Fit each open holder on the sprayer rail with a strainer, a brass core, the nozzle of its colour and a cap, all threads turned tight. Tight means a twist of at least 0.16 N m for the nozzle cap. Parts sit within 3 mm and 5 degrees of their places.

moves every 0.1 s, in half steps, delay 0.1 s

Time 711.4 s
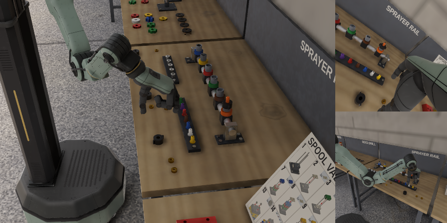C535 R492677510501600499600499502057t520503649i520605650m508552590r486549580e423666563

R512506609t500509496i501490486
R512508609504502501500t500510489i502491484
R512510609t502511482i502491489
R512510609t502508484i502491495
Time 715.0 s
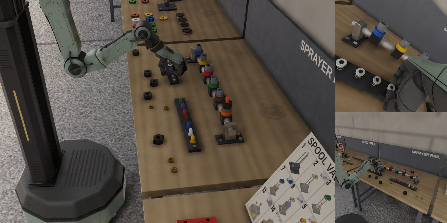C535 R504715627500600500600500497006t522537627i524572630m508552586r486549577e398698626

Rm500500496r500500497
Rm500500496r500500497
Rt500506498i500495498m500500496r500501497
R500490500m501500496r500501497
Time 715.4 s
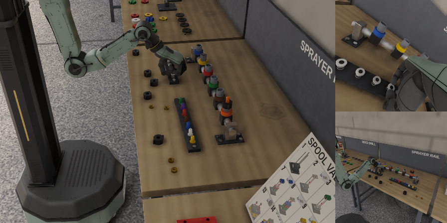C535 R504715627500600500600500497006t523538628i525572630m508552582r486549574e398698626

R500474500
R506452493t501504499m500501497r500501497
R512434484t501502500i500497500m500501499
R525428463m500501501r500501500
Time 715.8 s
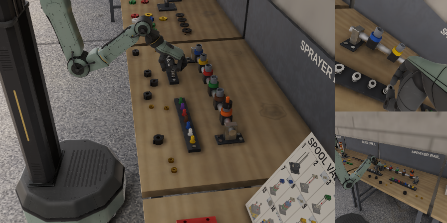C535 R505707626500600500600500497004t522539628i524571630m508553577r486550570e401697626

R538430439m500500503r500500501
R548440425
R551452419500502502500
R554462416m500500501r500499502
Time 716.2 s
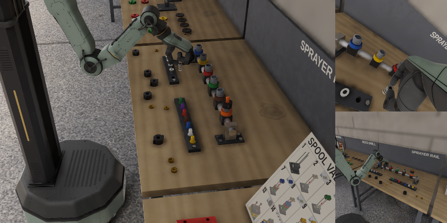C535 R512695615500600500600500497004t522539629i524570631m508553580r486551570e417693621

R556468414
R557474412
R557478412498502498500
R557480412
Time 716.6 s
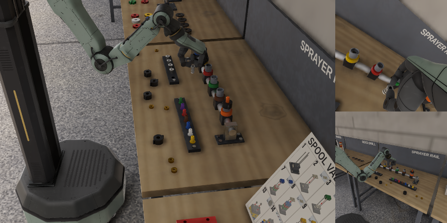C535 R526687594499600500600501496004t522538629i524570631m508553580r486550572e432685611

R557484410500502498500
R557488410
R557492412498502498500
R553498420
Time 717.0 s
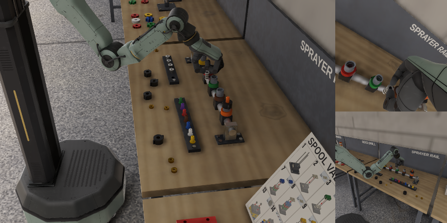C535 R539684574499600501600501495005t522538629i524570631m508553580r486550572e443676600

R545502430498502498500
R531506452
R518510473
R508508492
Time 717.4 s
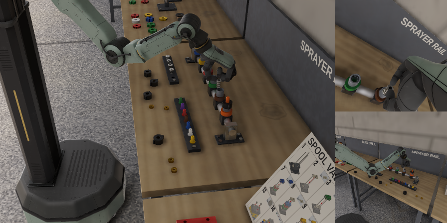C535 R548684561499600501600501494005t522538629i524570631m508553580r486550572e450667592

hold
hold
R500502500
hold
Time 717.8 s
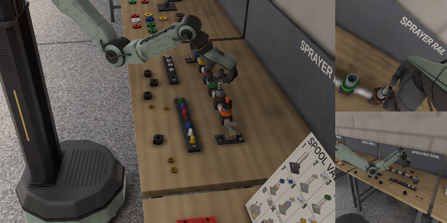C535 R549685560500600500600500494005t522538629i524570631m508553580r486550572e450666592

R504504499496500501500
R506506499494500501500
R504508501
R500512500
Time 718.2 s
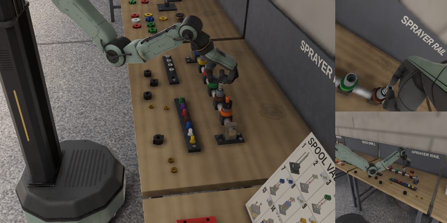C535 R549686560500600498600500494005t522538629i524570631m508553580r486550572e450666593

R500512500
R500512500
R500516500
R498518502
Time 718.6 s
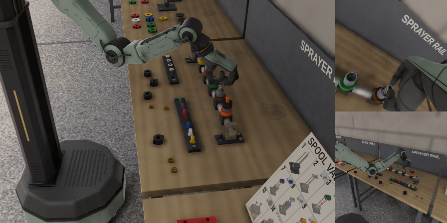C535 R550687559500600497600499494005t522539628i524571631m508553581r486550572e450667593

R498520502
R496518501
hold
R493516503
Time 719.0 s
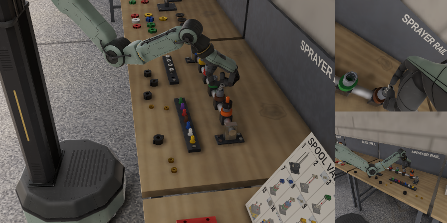C535 R550688559501600497600499494005t522539628i524573631m508553581r486550572e450667593

hold
hold
R494510501
R494504501
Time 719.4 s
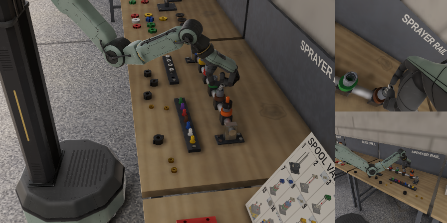C535 R550688559501600497600499494005t522540628i524573631m508553581r486550572e450667593

R496498501t501501500i501494498
R496490501
R498484502
R502480500t500504499i501495498
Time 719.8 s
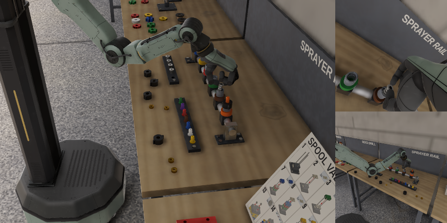C535 R550687560500600498600500494005t523538629i524571630m508553581r486550572e450667593

R502484500t500505498i501495498m500500499r500501498
R502490500
Rt501507498i501494497m500500497r500501497
hold
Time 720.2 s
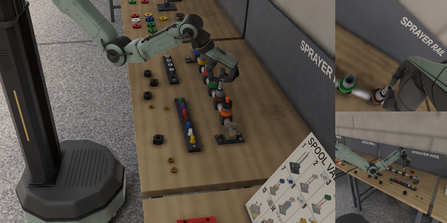C535 R550684560500600497600500494005t523538629i524570631m508553580r486551570e451666592

Rt501506498i501493497m500501497r500501498
hold
hold
R496504499498500491500
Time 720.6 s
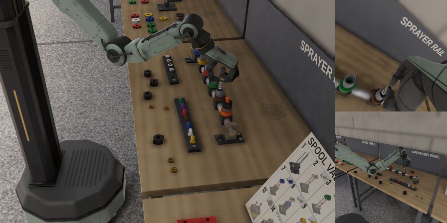C535 R550684560500600498600500494005t523539629i524570631m508554576r486552568e451666592

R493506496498500483500
R492512498499500487500
R498514500
R502516500
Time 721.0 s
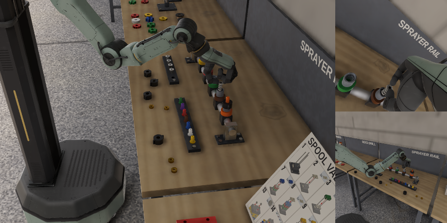C535 R549685559508600496599492494005t523539629i524570631m508554576r486552568e447670593

R502514500500500500500
R500512502
R498512502
R498510500
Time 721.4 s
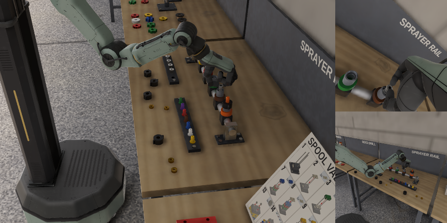C535 R549689559508600496599491494005t523539629i524570631m508554576r486552568e446671594

R500508500
hold
hold
hold
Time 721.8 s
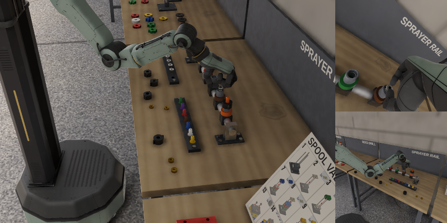C535 R549690559508600496599491494005t523539629i524570631m508554576r486552568e445672594

Rt500503499i501497498
R500500500500498500500t500500499i500499500
Rt500499500i500501500
hold
Rt500498500i500502500
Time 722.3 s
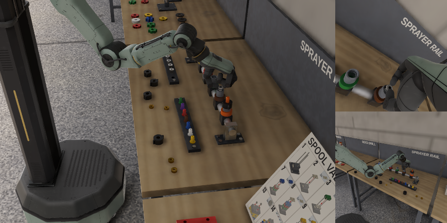C535 R549690559508600496600491495005t523538629i524571631m508554576r486552568e445672594

Rt500497500i499505500m500499504r500499503
Rt500494501i499508500m500499507r500498507
Rt499495500i499507499m500500507r500497508
Rt499498499m500500507r500498507
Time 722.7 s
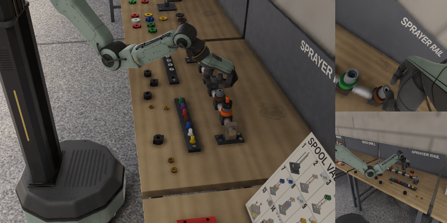C535 R549690559508600496600491495009t523536629i524574631m508554578r486551570e445672594

R500498500i500501499m500499506r500499505
R499486496i500501500m500499505
R492472488500502500500
R478466462502508502500r500500501
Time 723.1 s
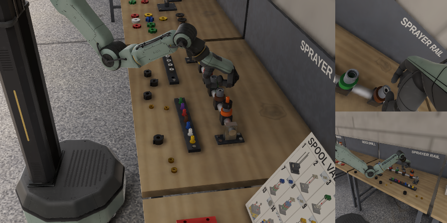C535 R549689559508600496600491495014t522533628i523580630m508552588r486548579e446671594

R462470434503514505500
R452480415505518507500
R447492410504520509500
R447502408504520509500
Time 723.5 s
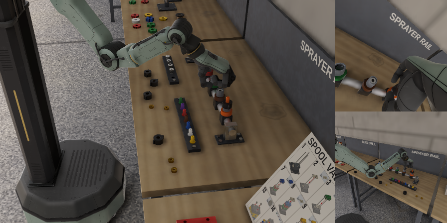C535 R542683546505600498599495486014t522533628i523580630m508553589r486548580e445669587

R449506408504520509500
R447508408504520509500
R445514409503520507500
R447518410503520507500
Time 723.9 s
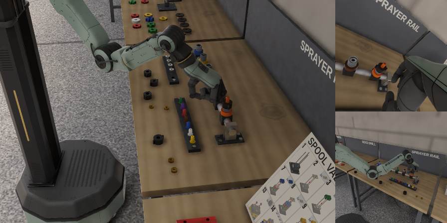C535 R530684526498600501596502471014t522533628i523580630m508553589r486548580e442665578

R449522410502518509500
R449528410502518509500
R450532413503520507500
R450538415503520507500
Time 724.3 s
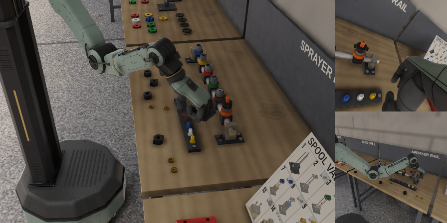C535 R519689506493600505590509457014t522533628i523580630m508553589r486548580e438662569

R451544417503518507500
R454554422503516507500
R459562427501514506500
R468568443499512504500
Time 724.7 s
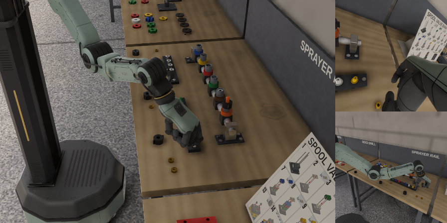C535 R508699488488599509583515446014t522533628i523580630m508553589r486548580e435656561

R480566463500508502500
R490554481500504502500
R497532493
R502516500
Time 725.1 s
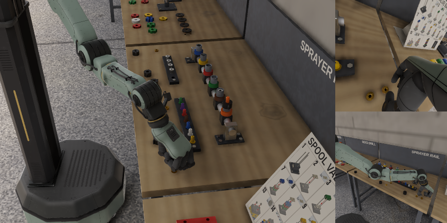C535 R502713478486598512578518441014t522533628i523580630m508553589r486548580e434651556

R502506502
R502500502498502500500
hold
hold
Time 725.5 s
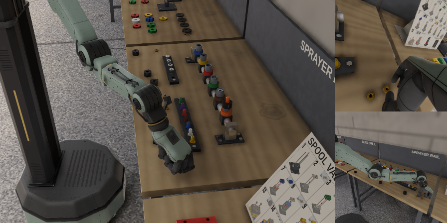C535 R502715478486598511578518440014t522533628i523580630m508553589r486548580e434652557

R500510500
R502520498t500501500i500498500
R502524500t500505500i500495500
R502522500
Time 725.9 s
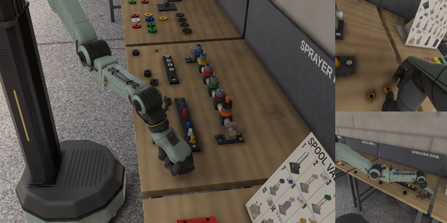C535 R502716479486598511578517440014t522533628i523580630m508553589r486548580e434652556

R500518500i500495500
R500510500i500495500
Ri500495500
Rt500501500i500496500
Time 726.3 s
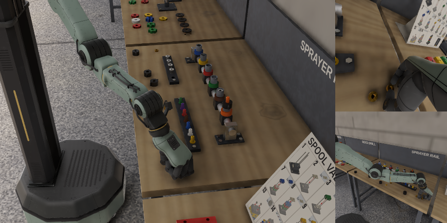C535 R503720478486599511578517440006t522538628i524574630m508553589r486548580e434651556

Rt500498500i500501500
Rt500501499i500499499m500500499r500500499
Rt501504498i501497498m500500496r500500496
Rt501503499i501497499
Rt501503499i501496499m500500496r500500496
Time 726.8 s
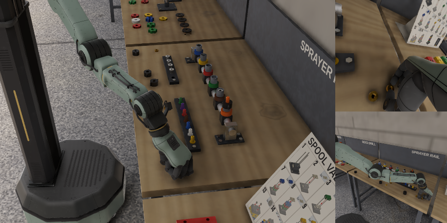C535 R503720478487599510578517440006t522537628i524571630m508553589r486548579e434651556

Rt500504499m500500496r500500497
Ri500495499m500500496r500500497
R500492502t500505498m500500496r500501497
R500476502500498500500m500500496r500501497
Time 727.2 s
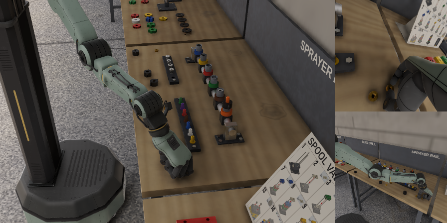C535 R503720478487599511578517440006t522537629i525571630m508553582r486548574e434651556

R506448510
R512426519500496500500t500506498i501495498m500500497r500501497
R522418538500492500500
R531422554502488500500m500501498r500501497
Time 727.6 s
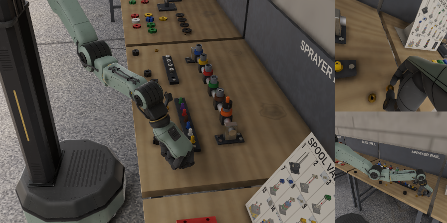C535 R504710481487599510579517441005t522537629i524571631m508553578r486550571e434653558

R538432566502486502500
R543438571502484502500i501494497m500501499r500502499
R546448578502484500500
R547454582502484500500
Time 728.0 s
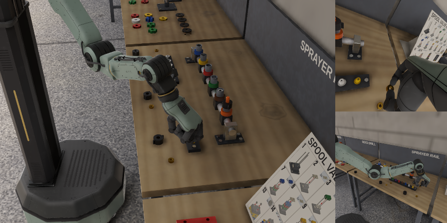C535 R510697492485599509584517448006t522538629i524571631m508554576r486551568e438656563

R548462585502482500500
R550466585502482500500
R552472588502482500500
R552476588500480500500
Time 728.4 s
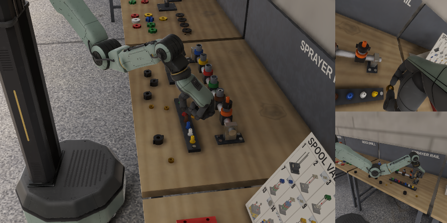C535 R522687512484599507590517461006t522538629i524571631m508554576r486552568e444658570

R552480588500480500500
R550484587502482500500
R551488590502482500500
R551496590502482500500
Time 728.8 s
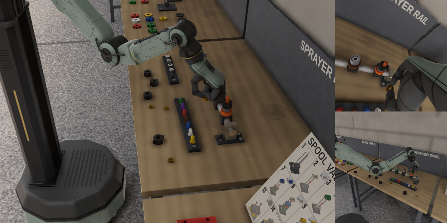C535 R533682532483599504595517474006t522538629i524571631m508554576r486552568e450658578

R551504590500482500500
R550510585500482500500
R542522575502484498500
R534530559502488498500
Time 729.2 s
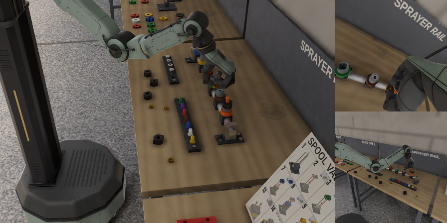C535 R544683551482598501598518487006t522538629i524571631m508554576r486552568e456657587

R521532535500492500500
R509524514
R502514502
hold
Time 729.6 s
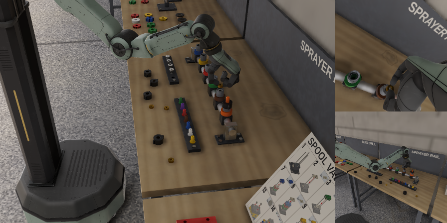C535 R549689560482598501598518494006t522538629i524571631m508554576r486552568e457658591

hold
hold
R500504500
R502506500
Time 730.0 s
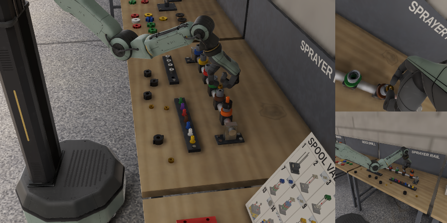C535 R549689560483598501598517494006t522538629i524571631m508554576r486552568e457659591

R502508500
R500508500
R500506500
R500504500
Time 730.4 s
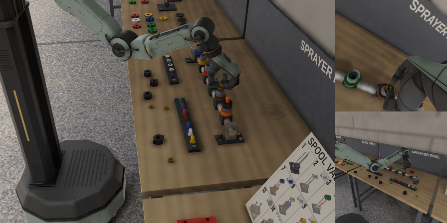C535 R549691560482598501598518494006t522538629i524571631m508554576r486552568e457659591

hold
hold
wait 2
R500496500
R500494500
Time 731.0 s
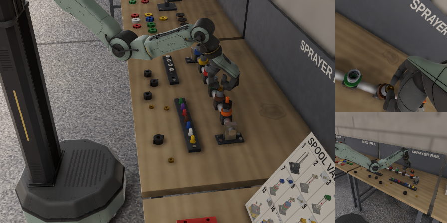C535 R549692560483598501598517494006t522538629i524571631m508554576r486552568e456659591

R500492500
R498494502
R498494502
R498496500
